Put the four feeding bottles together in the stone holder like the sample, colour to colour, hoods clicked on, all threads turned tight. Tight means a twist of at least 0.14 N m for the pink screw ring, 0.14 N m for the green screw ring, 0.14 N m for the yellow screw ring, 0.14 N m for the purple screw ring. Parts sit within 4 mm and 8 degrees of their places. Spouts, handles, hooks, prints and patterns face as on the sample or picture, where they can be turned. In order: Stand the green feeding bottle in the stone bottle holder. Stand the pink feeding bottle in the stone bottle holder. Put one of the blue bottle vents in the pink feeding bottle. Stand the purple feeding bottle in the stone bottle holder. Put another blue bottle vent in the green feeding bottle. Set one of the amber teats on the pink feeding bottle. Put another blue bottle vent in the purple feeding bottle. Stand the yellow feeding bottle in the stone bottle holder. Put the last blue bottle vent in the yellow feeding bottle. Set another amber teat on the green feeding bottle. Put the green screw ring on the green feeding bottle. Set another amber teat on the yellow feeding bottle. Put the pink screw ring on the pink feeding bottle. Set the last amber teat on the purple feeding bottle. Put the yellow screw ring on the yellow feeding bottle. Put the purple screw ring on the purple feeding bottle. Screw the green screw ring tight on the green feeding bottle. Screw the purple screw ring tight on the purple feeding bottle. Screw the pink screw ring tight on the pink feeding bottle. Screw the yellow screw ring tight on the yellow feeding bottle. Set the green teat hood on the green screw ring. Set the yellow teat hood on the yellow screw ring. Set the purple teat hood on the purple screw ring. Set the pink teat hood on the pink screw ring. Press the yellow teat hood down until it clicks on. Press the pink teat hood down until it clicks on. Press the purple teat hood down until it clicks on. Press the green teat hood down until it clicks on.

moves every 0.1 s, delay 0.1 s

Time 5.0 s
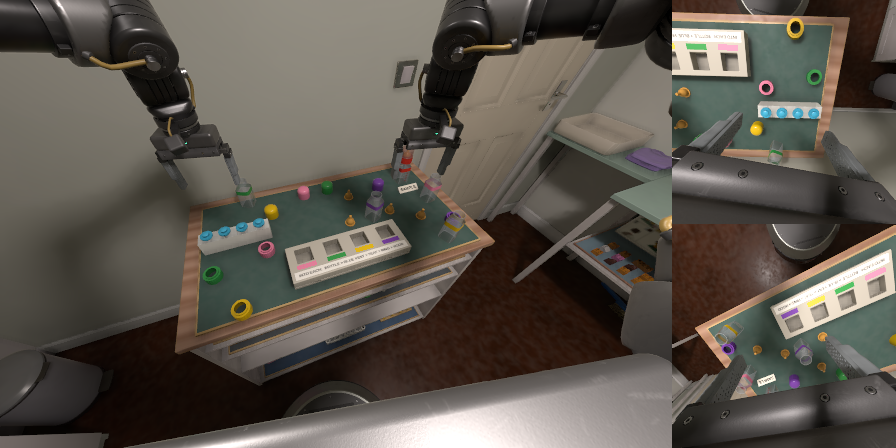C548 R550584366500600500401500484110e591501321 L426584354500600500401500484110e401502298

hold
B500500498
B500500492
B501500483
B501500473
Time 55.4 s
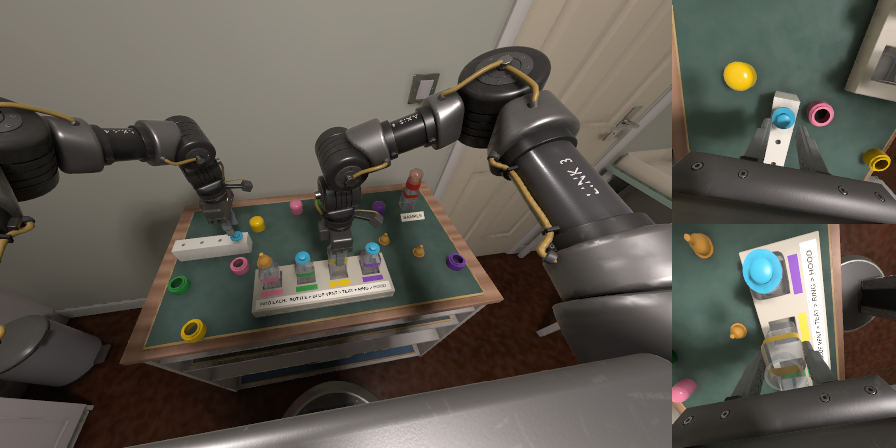C548 R501626335500600500518500402050e556531338 L420631361501600500515500401034e397535309

hold
hold
hold
R500506499 L501505499
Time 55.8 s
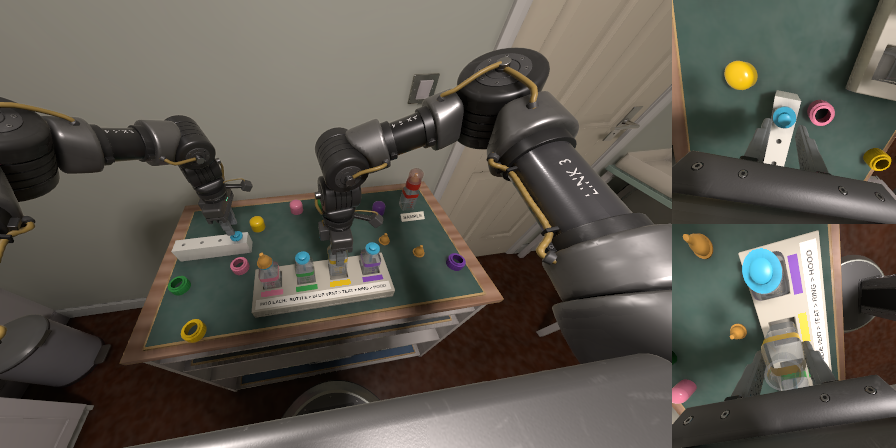C548 R501626335500600500518500402050e556531338 L420631361500600500514500401034e397535309

R500513499 L501510499
R501520499 L500516500
R500522500 L500517501
R500519500 L500515500
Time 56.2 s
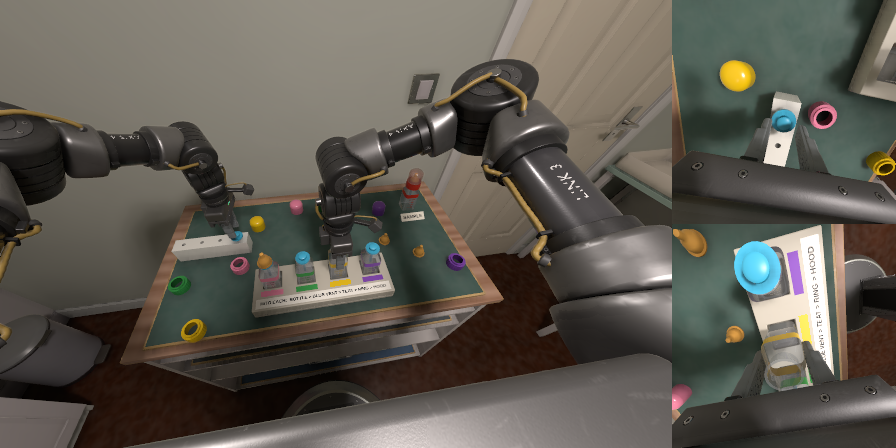C548 R502633335500600499518499402050e556536339 L420636361500600499514499401034e397538310

R500512500 L500509500
R500505500
L500501500
R500500500
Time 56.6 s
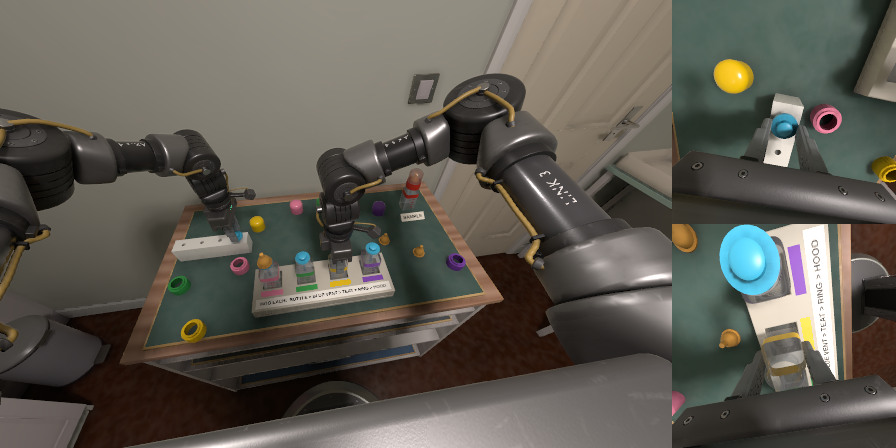C548 R501636335500600500518500402050e555539339 L420639361500600500515500401034e397540311

hold
hold
R500500500500500500512 L500499499500500500479
hold
hold
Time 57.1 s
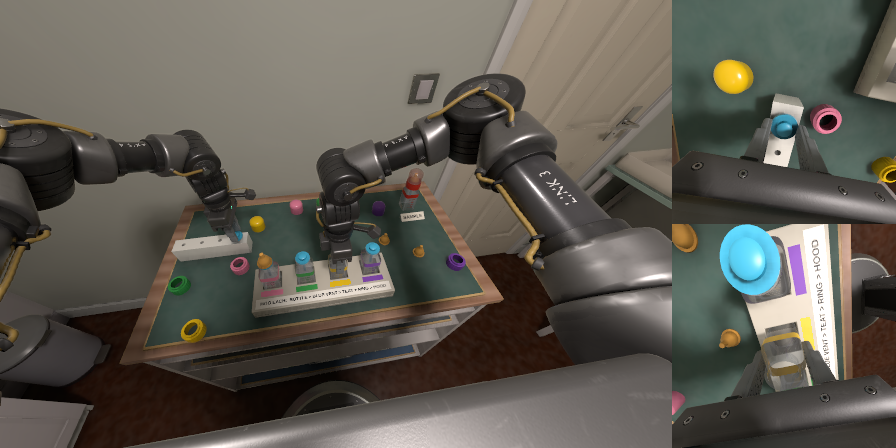C548 R501636335500600500518500402062e555539339 L420639361500600500514500401030e397540311

L500500500
hold
hold
R500496499 L500496500
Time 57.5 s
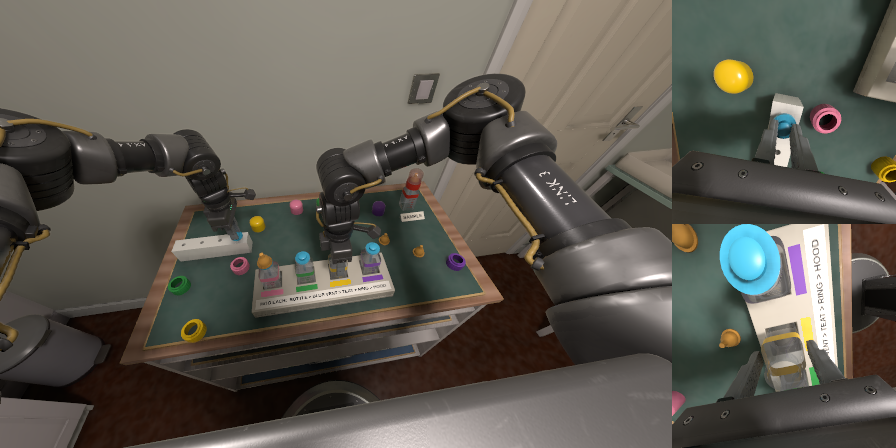C548 R501636335500600500518500402062e555539339 L420639361500600500514500401018e397540311

R500490499 L500489500500500500494
R500477500 L500475500
R501464500 L500458499
R506459501 L502448499
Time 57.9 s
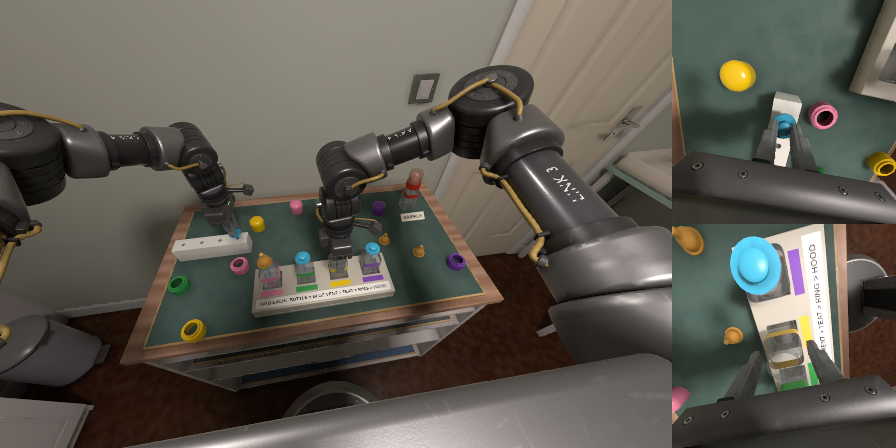C548 R501629335500600500518500402062e557533338 L420630361500600500515500401018e397534309

R516463504e519471494 L506446497
R530473509e532478495 L516455494
R545483516500501500500e544485495 L531467490
R557493520e554493494 L547478485
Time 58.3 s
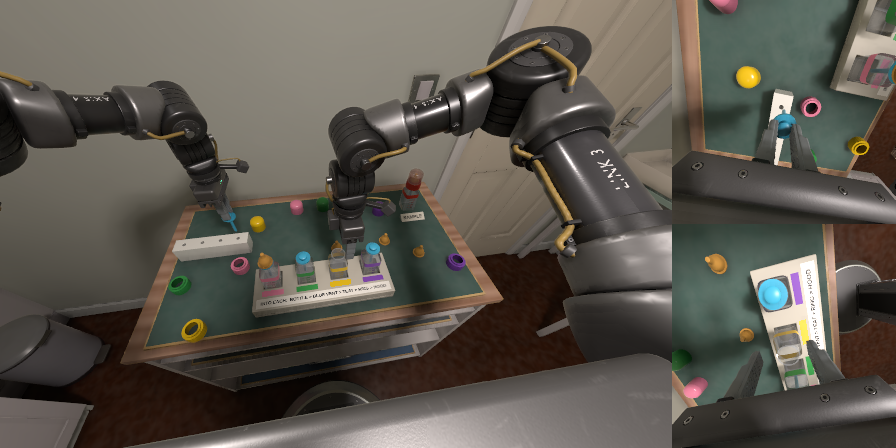C548 R512617339500600500518500402062e568525337 L426613359500600500515500401018e399523307

R563498522500501500500 L559483482
R564507521500501500500 L565485479e530486506
R561518519 L567485477
R558529518 L567485477
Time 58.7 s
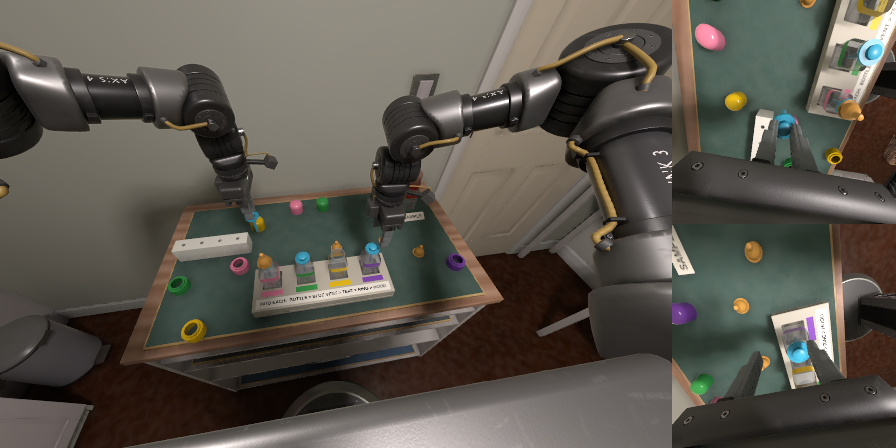C548 R535619347500600500516500401062e589526334 L449607352500600500515500401018e408518309

R556535518500501499500 L566486477
R553536519e536522491 L565487478
R551535518e531521490 L566486478e549484500
R545531515501501500500e527519491 L565486478e552482497
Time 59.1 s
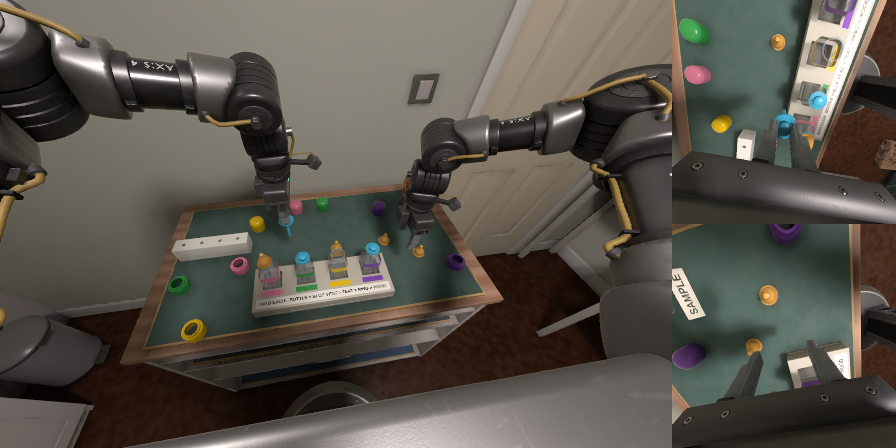C548 R556633354500600499516499401062e604535330 L475601343500600500515500401018e425513311

R538525512e521515492 L562486478
R529519509e515512494 L556490480
R519513507 L545497484
R510507504 L530511490
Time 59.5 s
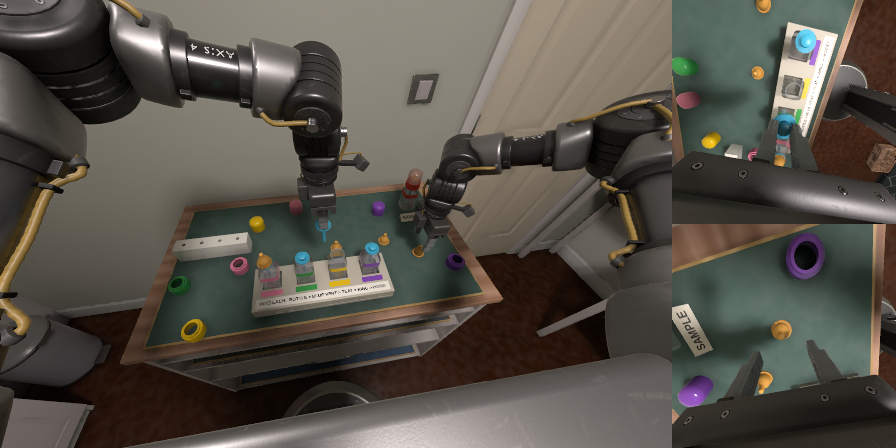C548 R567642359500600500515500401062e610541328 L496598336500600500515500401018e442510310

L517529494
L507541498
L502544499
L500537500e501529510
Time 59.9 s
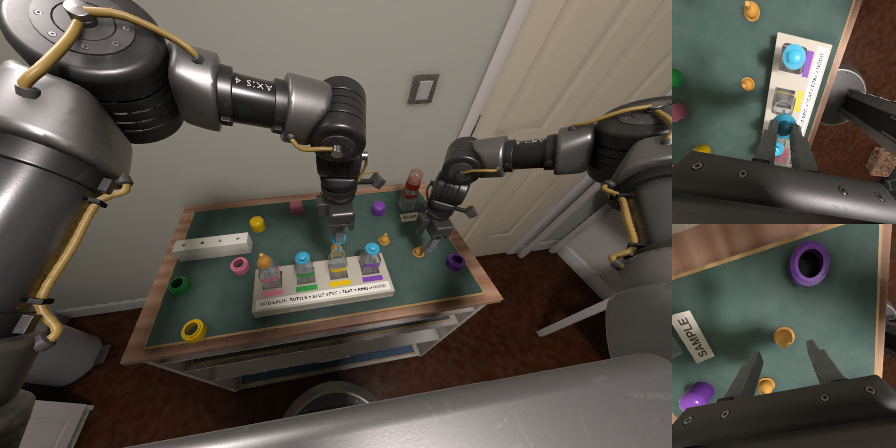C548 R569642359500600500515500401062e611541328 L501611335500600500515500401018e447519313

L500525500e500522507
R500500499 L499514500
hold
hold
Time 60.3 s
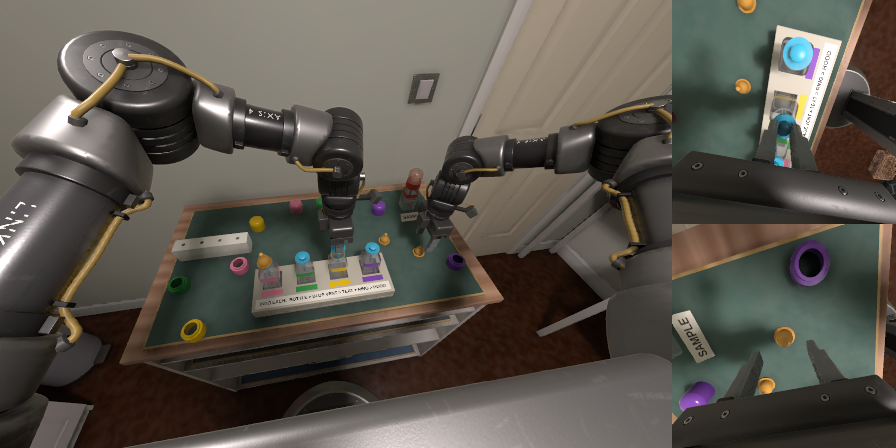C548 R569642359500600500515500401062e611541328 L501617335500600500515500401018e447525315

L500500500
hold
R500501500500500500467
R500505500 L500503500
R500510500 L499507500
R500516500 L499512500
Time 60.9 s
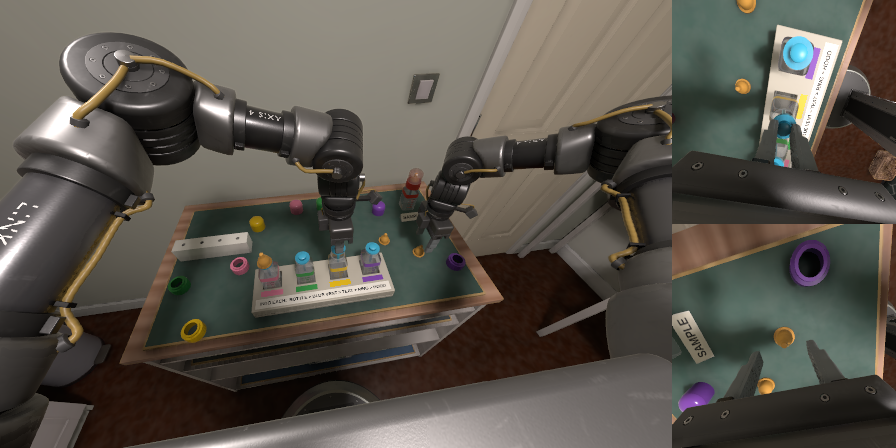C548 R569643359500600500515500401055e611542328 L501618335500600500515500401018e447526316

R499518500 L500513500
R499515500 L500511500
R500510500 L500506500
hold
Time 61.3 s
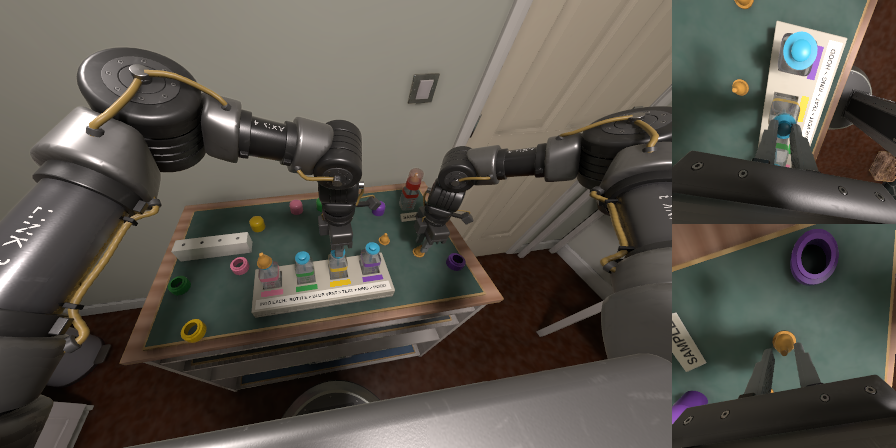C548 R569649359500600500515500401029e610546329 L501623335500600500514500401018e448528316

L500501499
hold
hold
R499500500500500500479 L500501500500500500540
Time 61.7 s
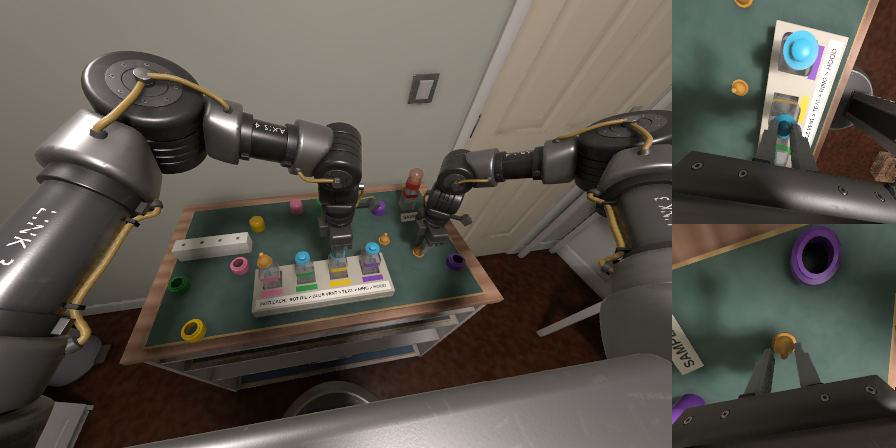C548 R569650359500600500515500401029e610546329 L501623335500600500515500401018e448529316

L500501500500500500540
L499501500500500500540
L499500500500500500536
hold
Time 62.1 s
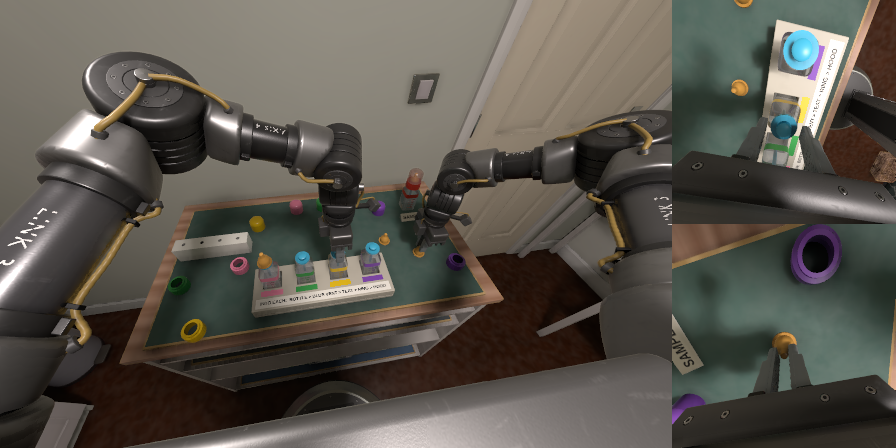C548 R569650359500600500515500401010e610546329 L501623335500600500514500401058e448529316

hold
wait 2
R500496500 L499496499
R499490499 L496489499
R492479497 L487483499
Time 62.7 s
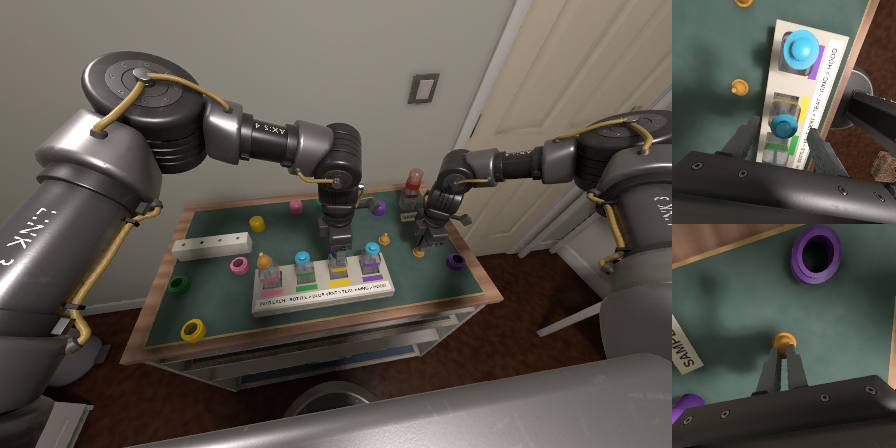C548 R569649359500600500515500401010e610545329 L501622335500600500514500401067e447527316

R482468494e494478501 L473479498
R469459491e486472504 L455480496
R459455489e479469506 L441482495
R453454487 L432485495
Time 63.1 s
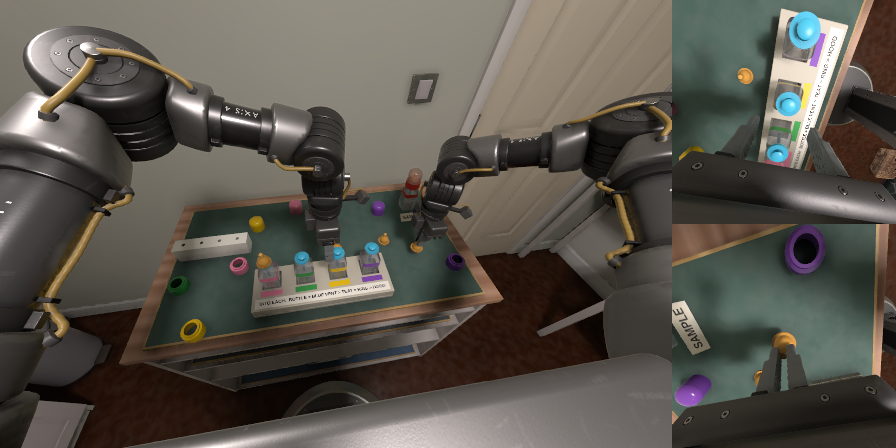C548 R561637356500600501515501401010e606536330 L489615334500600500514500401067e432521315

R451454486 L430485495
R452455486 L431487495
R451455485499500500500 L431490495
R449461485 L431499495e441497478
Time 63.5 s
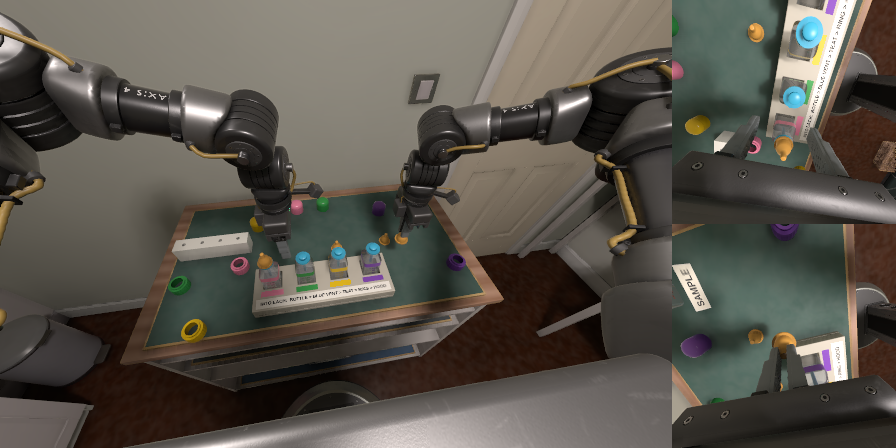C548 R543619351500600501515501401010e594525332 L463610331500600500514500401067e407517308

R444472484 L433512495e446506479
R440485483e448486507 L435525495e450515481
R436494482e443493507 L437533496
R436499482e441497505 L439535496
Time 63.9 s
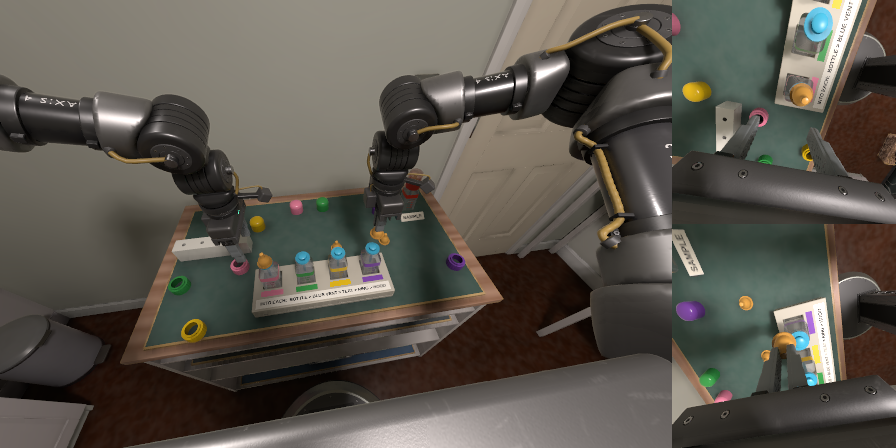C548 R521610344500600500515500401010e575519334 L438615329500600500514500401067e387522300

R435500480 L439536495
R437500481 L439535495
R439501482 L439535495
R445502484 L440535496
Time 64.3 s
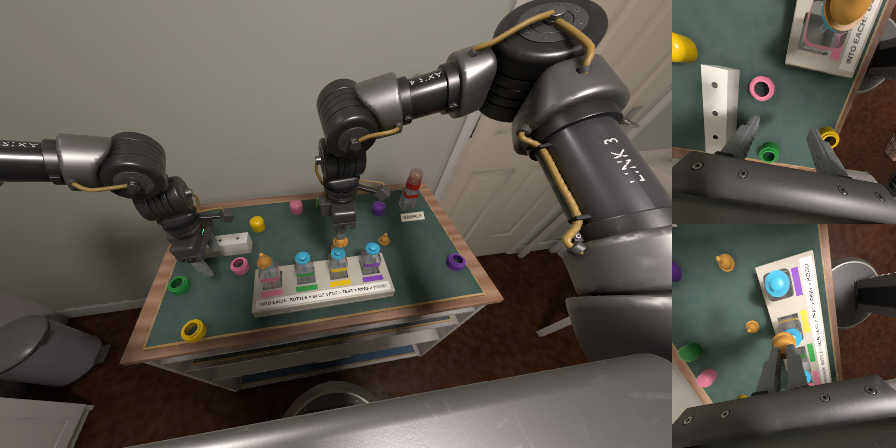C548 R497609337501600500514500401010e552520334 L414629327500600500514500401067e371532291

R454503487 L442534496e468531474
R467503490 L447531496
R479502493 L456525496
R489501496 L468518498
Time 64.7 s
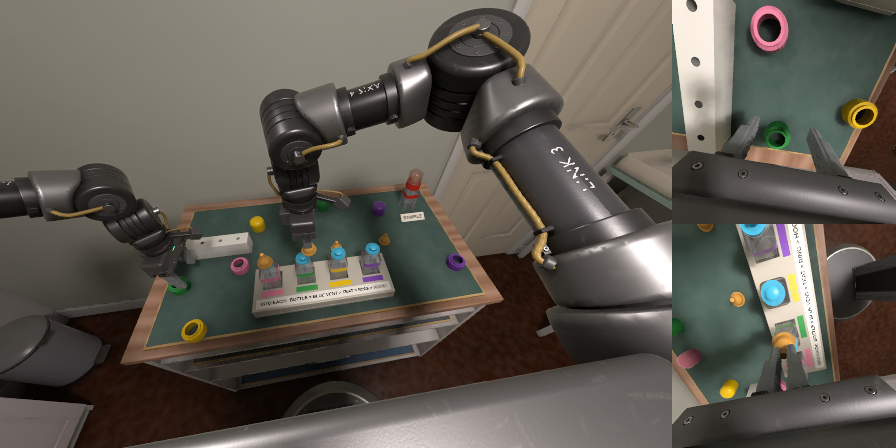C548 R481611332501600500515500401010e538522331 L393642325501600500514499401067e362542282

L480511499
R500500500 L489506499
hold
hold
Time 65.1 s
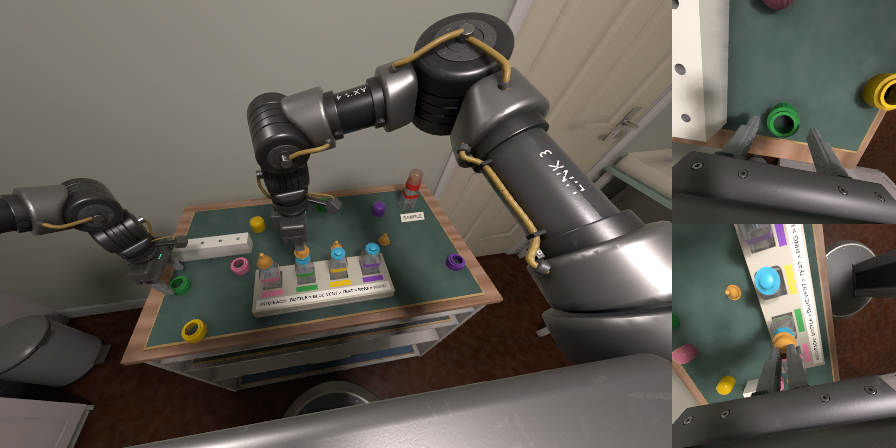C548 R478611331500600500515500401010e536522331 L385647324500600500514500401067e359545279

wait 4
R501500500
hold
R501500500
hold
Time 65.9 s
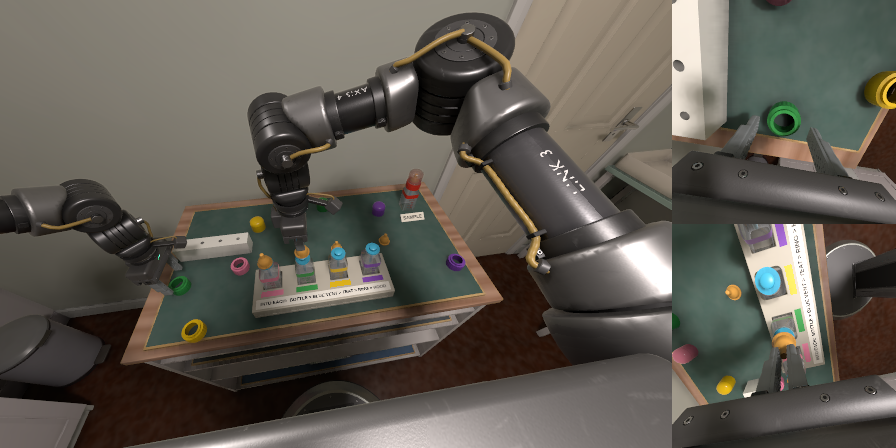C548 R478611331500600500515500401010e537522331 L385647324500600500514500401067e359545279

hold
R500504500 L500506500
R499509500 L500513501
R499513500 L500520500
R500514500 L501522500e500519502
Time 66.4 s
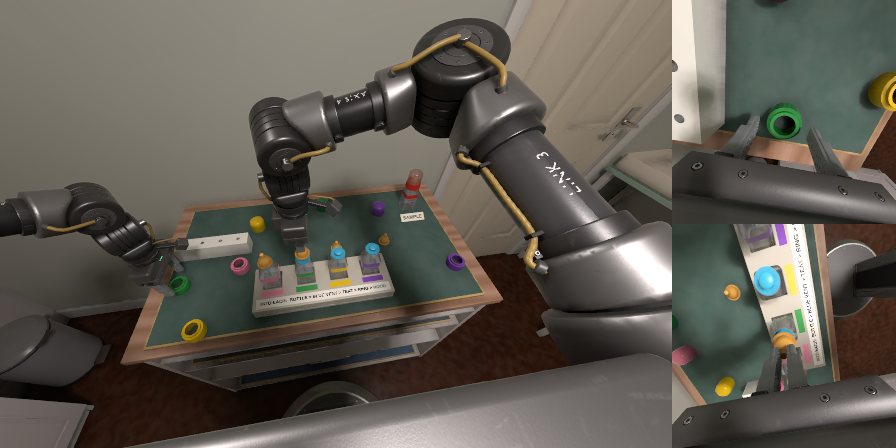C548 R478614331500600500515500401010e536524332 L385651325500600500514500401067e360547280

R500512500e499506501 L500518500e499520500
R500508500e498503500 L500512500e499516498
R500503500e498499499
hold
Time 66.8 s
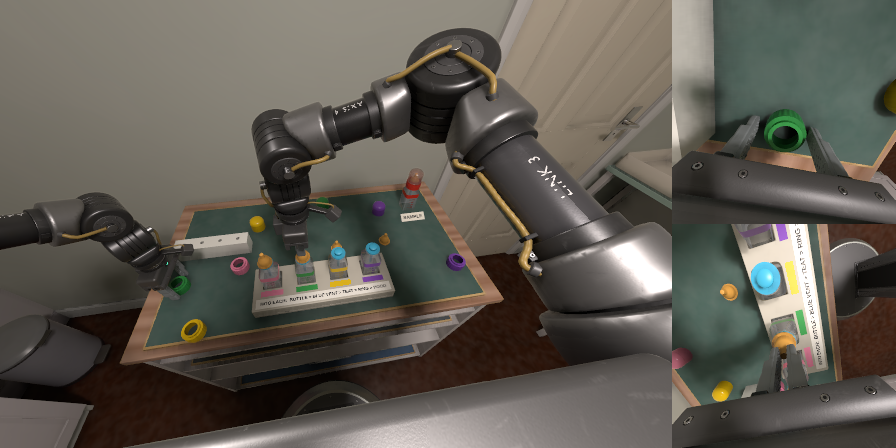C548 R478617331500600500515500401010e536526332 L385656324500600500514500401067e360553280

hold
hold
hold
R500500499500501500518 L500500500500500500478
hold
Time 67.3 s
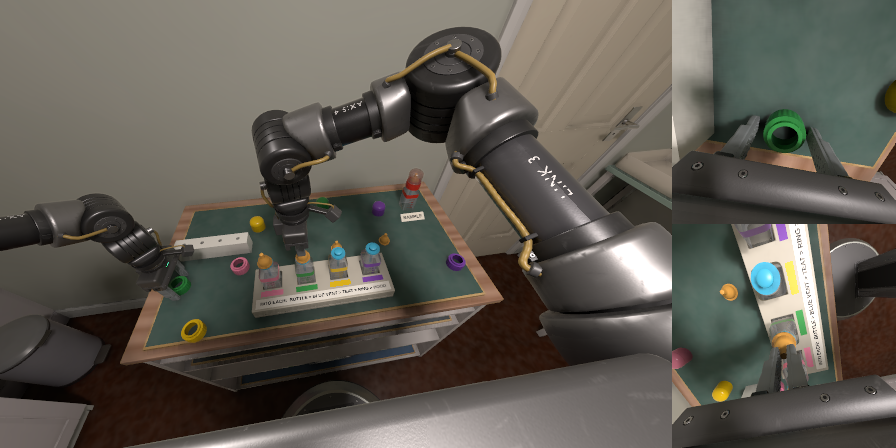C548 R478617331500600500514500401010e535525332 L385656324500600500514500401067e359553280

hold
hold
hold
hold
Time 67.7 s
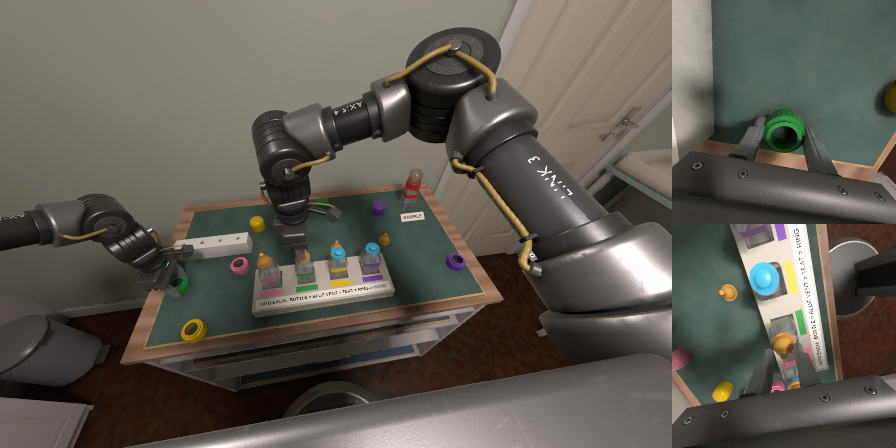C548 R478617331500600500514500401028e535525332 L385656324500600500514500401050e359553280

R500497500 L501496500
R501491500 L501489500
R503483502 L503477500
R508478505 L506465500
R518481510 L518457500
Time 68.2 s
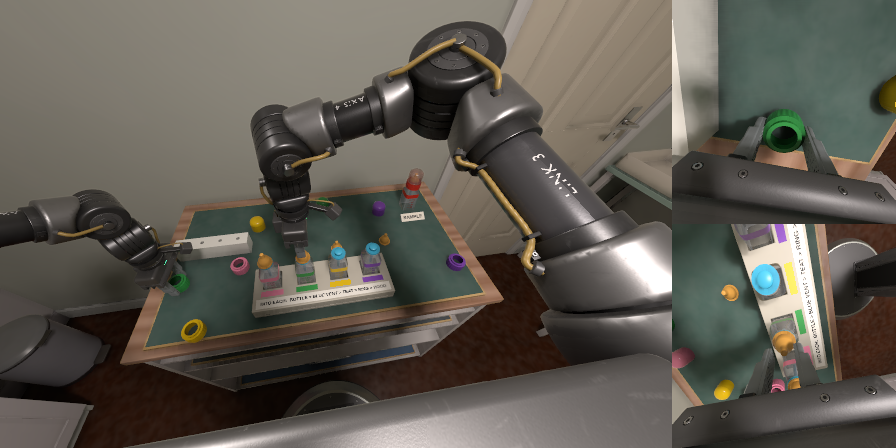C548 R479613331500600500514500401028e537522331 L385650324500600500514500401050e359549279

R530493517 L534456501
R541506524 L548459503
R549516530 L556462503
R551521531 L558463504e530468527
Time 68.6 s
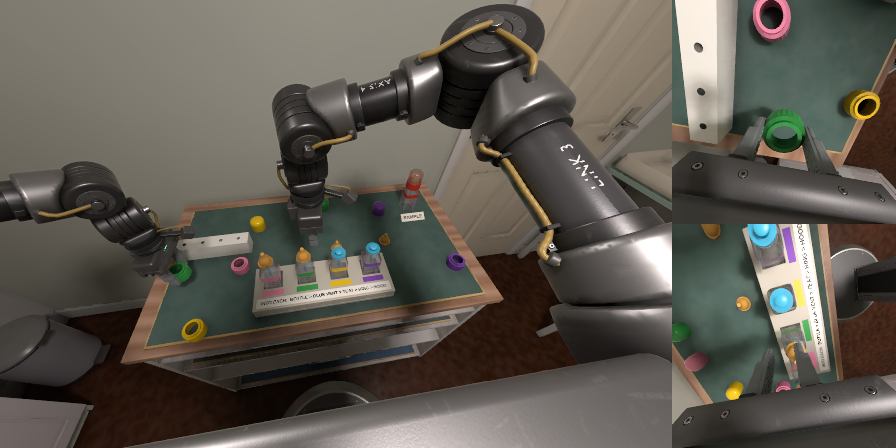C548 R491611339500600500514500401028e551522335 L399634326500600500514500401050e364540284

R552525531 L558462503500500500500e535462527
R550527530 L557461502e537463525
R550529530 L558461502e538465522
R549531529 L558462502e543462520
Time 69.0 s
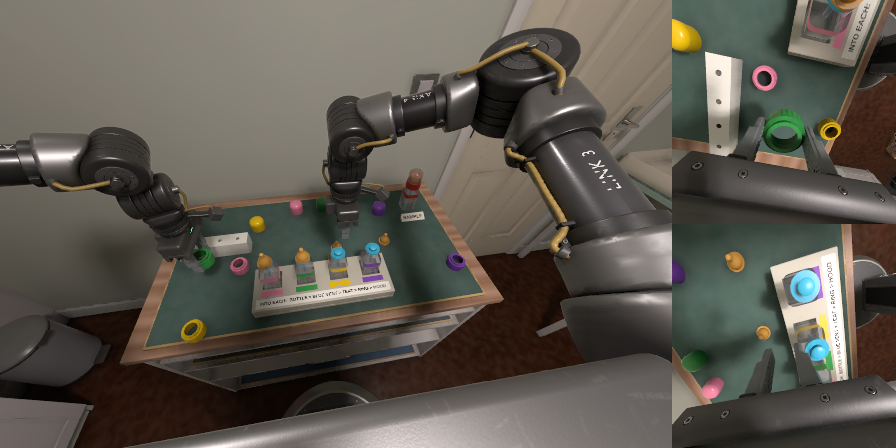C548 R510621351500600500514500401028e566529338 L421619327500600500515501401050e377526294

R549532529 L557463503e545464517
R548531529 L560467503e547471517
R546530528 L563474503e550481519
R540526525 L565483503e553487520
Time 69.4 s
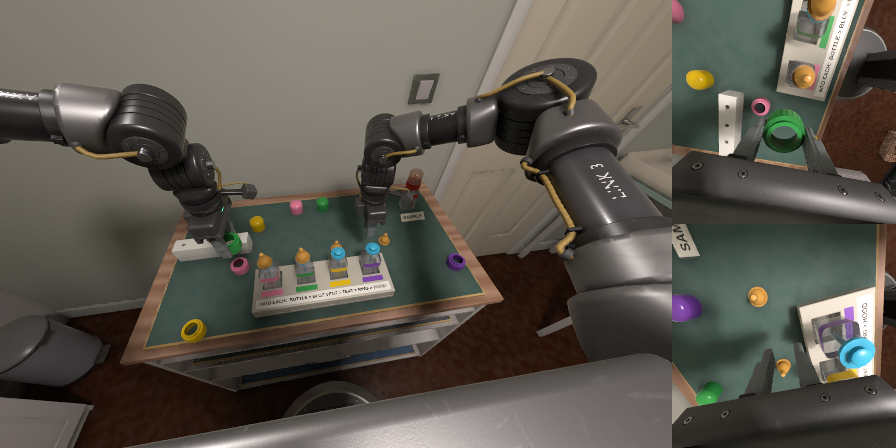C548 R528633362500600499514499401028e578536338 L443605328500600500515500401050e395514302

R534522520 L567488504
R524516515 L563493503
R517510509 L555496502
R509505505 L542506501
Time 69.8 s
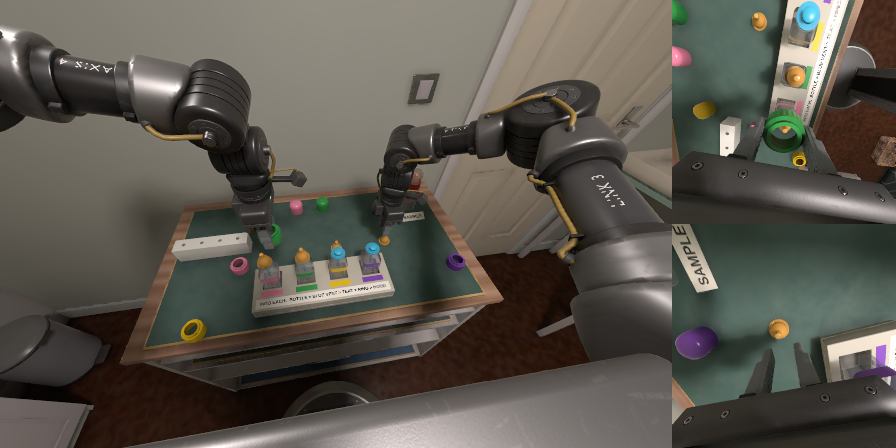C548 R540641370500600499514499401028e583541338 L468601330499600500515500401050e416512308

L527519501
L514531501
L505537501
L501533501
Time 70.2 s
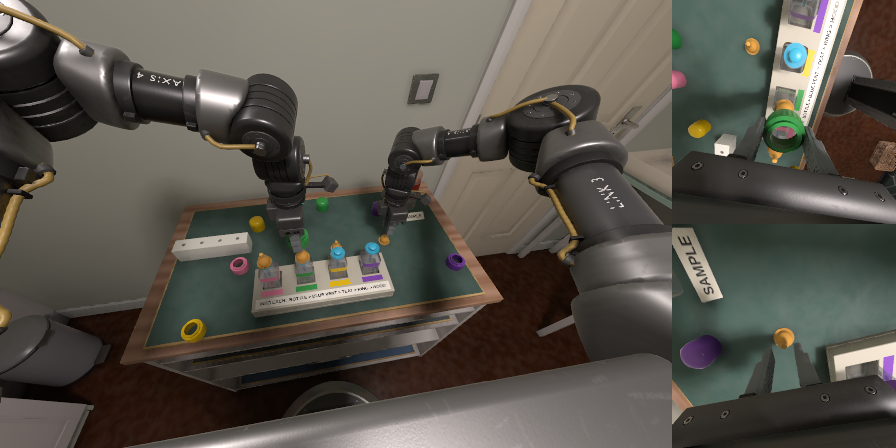C548 R542642371500600500514500401028e584542338 L478609331500600500515500401050e424519313

L500524500
L500513499
L500505499
hold
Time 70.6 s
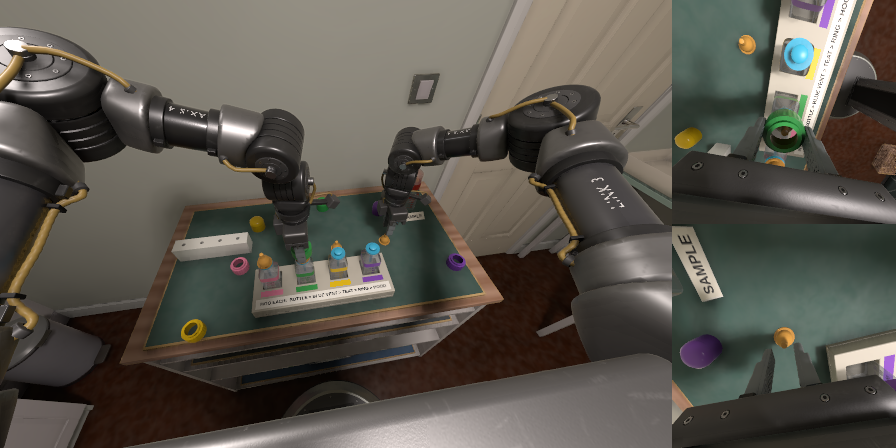C548 R542642371500600500514500401028e584542338 L478617331500600500515500401050e424524315

hold
hold
hold
R500506500e497502501 L499505499
R499511500e498504501 L499511499
